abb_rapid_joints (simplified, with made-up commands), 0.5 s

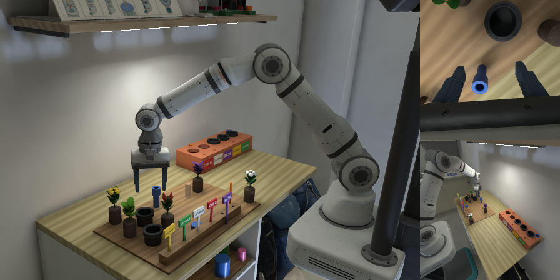R joints -34 37 85 0 57 74, 561 339 101, 0 0 -100, 64 77 0, 70. Torso joints 488. Base. Camera -215 1119 665, 55 -76 -35, -80 -59 3
MoveAbsJ [-34.2,37.4,85.3,-0.3,57.2,74.3], v10, fine, tool0;
g_MoveTo 70.0;
Set_torso [488.3];
Set_base [0.0,0.0,0.0];

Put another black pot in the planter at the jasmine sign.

MoveAbsJ [-39.6,40.0,83.5,0.3,56.4,78.1], v150, fine, tool0;
